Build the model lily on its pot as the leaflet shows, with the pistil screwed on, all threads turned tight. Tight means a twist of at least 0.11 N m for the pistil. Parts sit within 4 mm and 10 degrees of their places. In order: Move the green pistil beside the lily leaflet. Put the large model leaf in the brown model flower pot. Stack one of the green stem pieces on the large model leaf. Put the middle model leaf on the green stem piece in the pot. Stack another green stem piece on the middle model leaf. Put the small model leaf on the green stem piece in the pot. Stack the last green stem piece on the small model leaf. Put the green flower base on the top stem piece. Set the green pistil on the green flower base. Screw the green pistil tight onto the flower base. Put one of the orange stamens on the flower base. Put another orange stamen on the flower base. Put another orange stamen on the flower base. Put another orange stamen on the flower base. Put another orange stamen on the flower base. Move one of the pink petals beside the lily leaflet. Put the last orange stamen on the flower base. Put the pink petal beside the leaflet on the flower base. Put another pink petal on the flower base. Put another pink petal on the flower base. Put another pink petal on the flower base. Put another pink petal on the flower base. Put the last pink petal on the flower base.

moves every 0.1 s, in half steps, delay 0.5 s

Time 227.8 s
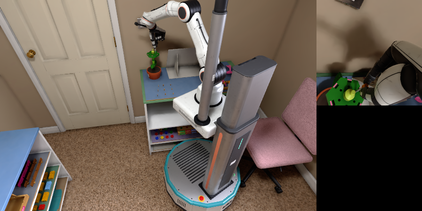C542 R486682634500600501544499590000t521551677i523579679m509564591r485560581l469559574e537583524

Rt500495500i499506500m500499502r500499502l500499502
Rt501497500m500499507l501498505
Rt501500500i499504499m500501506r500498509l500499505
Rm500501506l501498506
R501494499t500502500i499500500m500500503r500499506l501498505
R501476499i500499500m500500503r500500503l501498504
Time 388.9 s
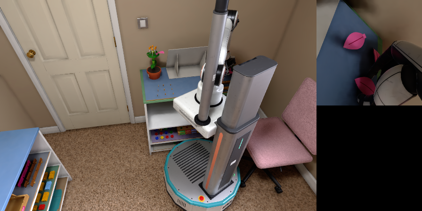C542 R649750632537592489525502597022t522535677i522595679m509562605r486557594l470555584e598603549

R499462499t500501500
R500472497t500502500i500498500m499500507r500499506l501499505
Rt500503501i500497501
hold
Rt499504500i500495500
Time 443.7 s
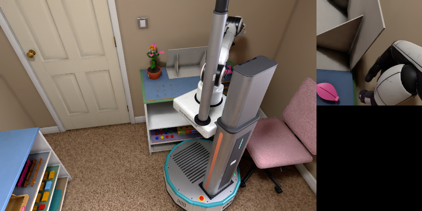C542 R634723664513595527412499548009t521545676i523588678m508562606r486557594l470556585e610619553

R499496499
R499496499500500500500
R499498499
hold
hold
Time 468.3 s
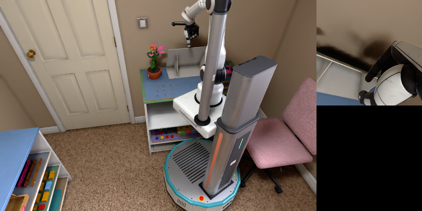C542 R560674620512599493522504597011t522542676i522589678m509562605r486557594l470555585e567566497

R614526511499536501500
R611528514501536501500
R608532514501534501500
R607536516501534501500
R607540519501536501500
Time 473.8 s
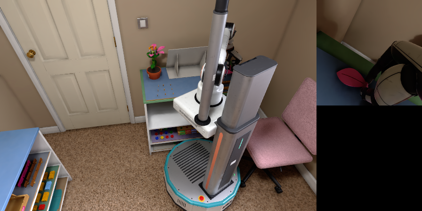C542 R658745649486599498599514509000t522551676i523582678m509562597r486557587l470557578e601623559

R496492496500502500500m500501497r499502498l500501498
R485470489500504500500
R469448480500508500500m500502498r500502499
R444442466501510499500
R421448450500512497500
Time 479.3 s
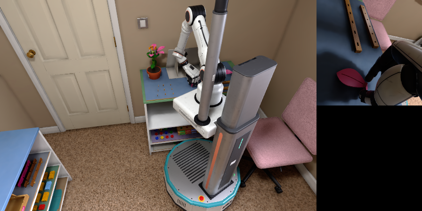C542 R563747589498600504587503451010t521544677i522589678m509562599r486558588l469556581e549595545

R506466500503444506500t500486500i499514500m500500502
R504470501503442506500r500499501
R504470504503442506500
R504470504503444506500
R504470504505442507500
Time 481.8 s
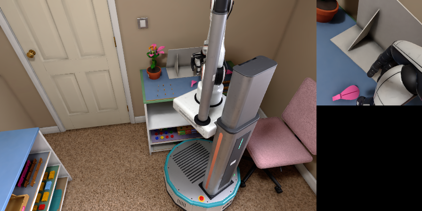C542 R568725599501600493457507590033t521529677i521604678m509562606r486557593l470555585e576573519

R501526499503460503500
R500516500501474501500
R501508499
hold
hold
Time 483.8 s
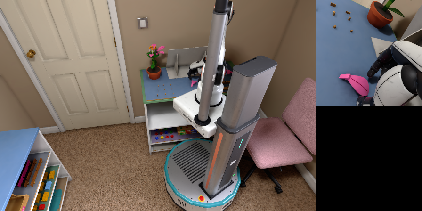C542 R568747600501600500412501547033t521529677i521604678m509562606r486557593l470555585e586590542

Rt500506500i500495500
Rt500506500i500495500
Rt500505500i500495500
Rt500504500i500495500
Rt500504500i500495500
Rt500500499i500498500
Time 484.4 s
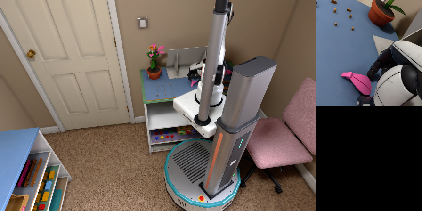C542 R568748600501600501412501547029t521532677i522602678m509562606r486557593l470555585e587591543

Rt500502499i500497499m500500497r500501498l500501498
R501496499m500500496r500501496l500501497
R501486499t500504500i500496499m500500495l501500496
R500474497m500500496r499501496l501501497
R499464499m500500497l500501497
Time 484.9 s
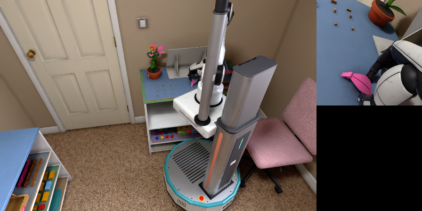C542 R568748600501600501412501547022t521536677i522598679m509562606r486557593l470555585e587591543

R499460499
R500474497
hold
R500500500
hold
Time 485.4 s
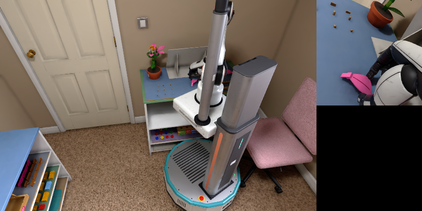C542 R568743600501600501412500547022t521536677i522597678m509562599r486558588l470557580e586588539

hold
hold
R495460509507496501500
R490420518516494501500
R483398522518492500500
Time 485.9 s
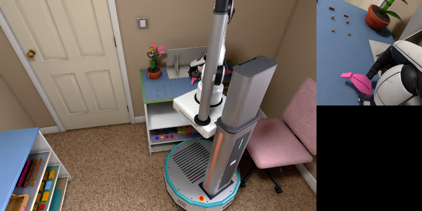C542 R568740600501600501412501547022t521536677i522597678m509562599r486558587l469557579e585586537

R478400521518488500500
R475396528520486502500
R470400527518486500500
R466402529518484500500
R461402532520480502500
R458406535519478503500
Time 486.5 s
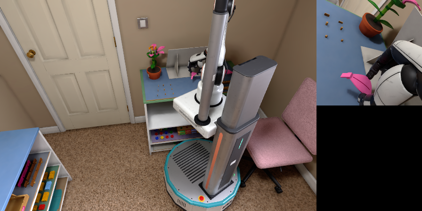C542 R565724605500599512410495542022t521536677i522597678m509562599r486558587l469557579e581577525

R452408535519478503500
R449416535517478502500
R444416538517476502500
R438422538516472503500
R434424540516472503500
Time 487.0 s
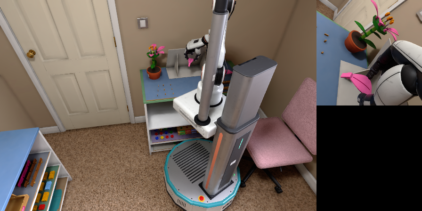C542 R556697615497595530404488526022t521536677i522597678m509562599r486558587l469557579e576571513

R428430540514472502500
R426436541514470502500
R423442541514468502500
R418448539513468501500
R413454540513468501500
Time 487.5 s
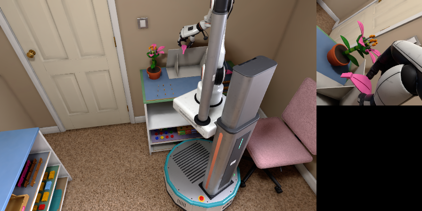C542 R543676624488590542401485504022t521536677i522597678m509562599r486558587l469557579e573570511

R410460540514468499500
R408470539514468499500
R403476536513468501500
R400486533513468501500
R401496529514470499500
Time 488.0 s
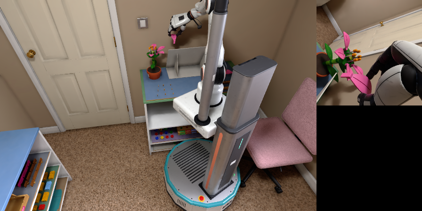C542 R521659636475584548404487474022t521536677i522597678m509562599r486558587l469557579e569573520

R399510525514470499500
R399526519511470499500
R411544506507472498500
R422560494504474496500
R444574479498478496500
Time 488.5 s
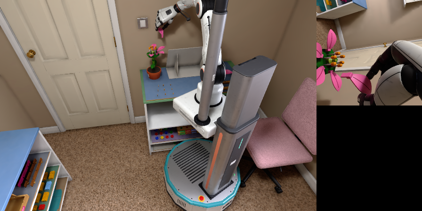C542 R492652648461579547418494443022t521536677i522597678m509562599r486558587l469557579e558588540

R467580468491484495500
R491570465490488493500
R503550470490492493500
R506524481
R504508493497500500500
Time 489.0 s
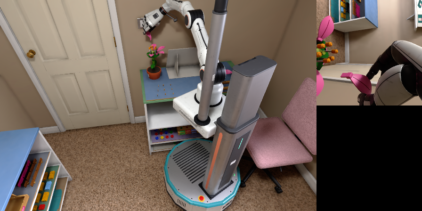C542 R468661650453578541435501424022t521536677i522597678m509562599r486558587l469557579e548604552

hold
R501498499
R503502497t501505499m500500499r500500499
R506510497t501506499i500496500m500500498r500500498l501500499
R508518500m500500497r500501498l501500498
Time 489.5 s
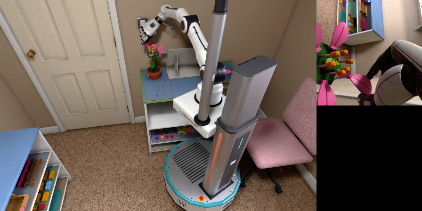C542 R464678642453583530444498418022t521536677i522597678m509562599r486558587l469557579e544611555

R507520498i500495499r500501498
R504516498m500501498r500501498l500501498
R499510499
R494508497
R496508496
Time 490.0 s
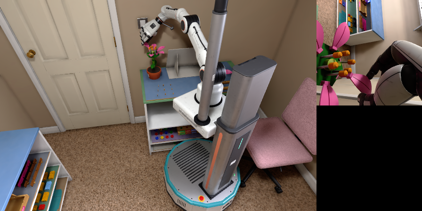C542 R465680642453583530443498418021t521537677i521597678m509562597r486558586l469557578e544611555

R500508497
hold
hold
R501496499500500500500
hold
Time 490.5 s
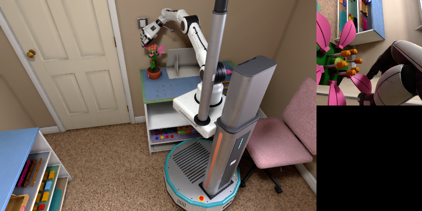C542 R464684642453583530443497418021t521537677i521597678m509563595r486559584l469558576e544612556

hold
R503504497
R504510496
R504512496
R504510496t500504499i501496499
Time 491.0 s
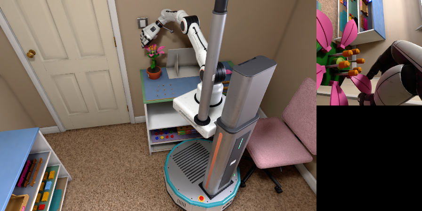C542 R465685642453583530443497418021t521537677i521597678m509563595r486559584l469558576e544612556

Rt500501500i500499500
Rt501500500i500501500
Rt501499500i500501500
Rt501498500i500502500
R501498499t501497500i500502500
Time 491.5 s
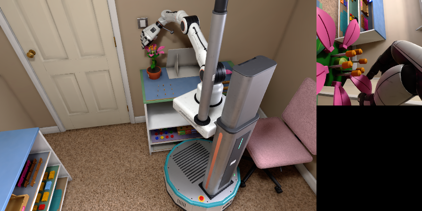C542 R465687642453583530443497418021t521537677i521597678m509563595r486559584l469558576e544612556

Rt501494500i500505500m500500502r500499502l500499501
Ri500503500m500500503r500498504l501498504
Rt500497500m500499507r500497505l501498504
Rm500499507r500498504l501498504
R503494497m500498505r500500503l501499503
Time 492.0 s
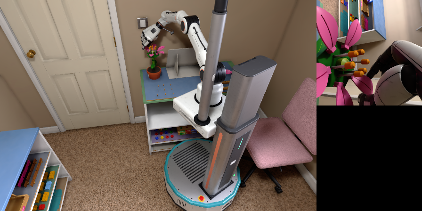C542 R465688641453583530443497418025t521535677i521600678m509563595r486559584l469558576e544612556

R511480491m499500503r500500503
R522462490500502503500t500503500i500497500m499500503r500501504l500501503
R532438513499518513500t500505499i501495499m500501501r500501502l500501501
R539422538497536524500t500502500i500497500m500501501r500501502l500500502
R556426543494544530500t500501500i500498500
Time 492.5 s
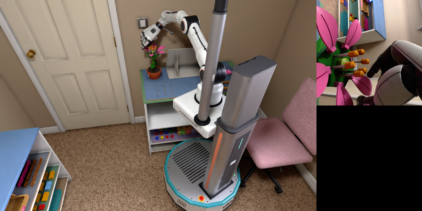C542 R465688641453583530443497418031t521530677i521603678m509562602r486556590l470555581e544612556

R574438537492550530500t500503500i500496500m500500498r500500498l500500498
R588446531490554529500i500495500m500500501r500499500l501500500
R590456525491552527500t500504500i500495500
R593466519491554525500t500503500i500495500r500500501l500500501
R596472516491556522500t500503500i500495500
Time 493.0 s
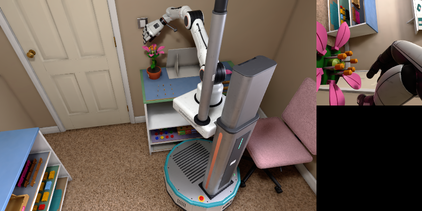C542 R472673646450578538430489429027t521533676i522600678m509562605r486557594l470555584e553599550

R598476511494556519500t500503500i500495500
R602480509494558516500t500506500i500495500
R602486506495558512500t500504500i500495500
R605490506495558509500t499505500i500494500
R605494503495556506500i500495500
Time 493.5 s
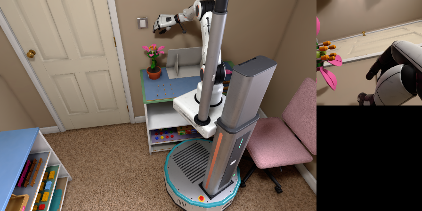C542 R496660656455570555411463473019t522538676i522594678m509562605r486557594l470555584e565583536

R605496503494556503500t500504500i500496500
R606498502492556500500t500504500
R605502500489554501500t500504500
R605506500487550502500i500497499m500500499r500500499
R606510502485550502500i500500499m500500499r499500500
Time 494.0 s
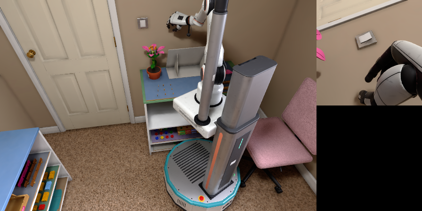C542 R523657659476569569415451520010t522543676i522587678m509562606r486557594l469555584e569574522

R605510503481548507500i500501500m499500500
R606512502479548511500m500500501r500500501
R608516500479546514500
R608520500478544515500
R610522500477546517500
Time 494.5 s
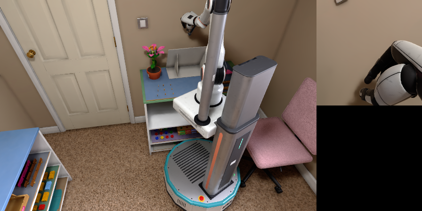C542 R557658660510576564441453565001t521549676i523582678m509562605r486557593l469555584e571569510

R610526497475546518500
R613528497478546518500
R613532497480546519500
R612540493478544521500
R604548492479540524500
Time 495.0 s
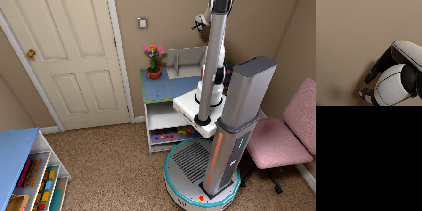C542 R586666659522589539481465592002t521550676i522583678m509562606r486557594l469555584e573571513

R601556489480538528500
R600564485480536531500
R590570481482532532500
R584574479483530533500
R579582475486528536500
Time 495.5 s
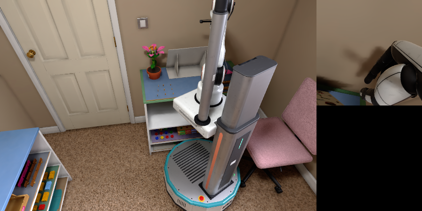C542 R615677656512599510527488596002t521550676i522583678m509562606r486557594l469555584e581577525

R572588471489526539500
R564596468491524540500
R554600468494522540500
R544604467495522538500
R535606464495520538500
